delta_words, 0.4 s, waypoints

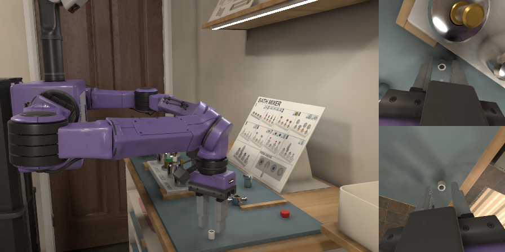R 47 345 705, 0 100 0, 79 0 -61, 35. L 35 363 1057, -1 100 0, -67 -1 74, 35. Base. Camera 395, 0 17 98, 100 1 0

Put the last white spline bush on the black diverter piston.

R right 0 L down 5 tipaway 0 B500500500
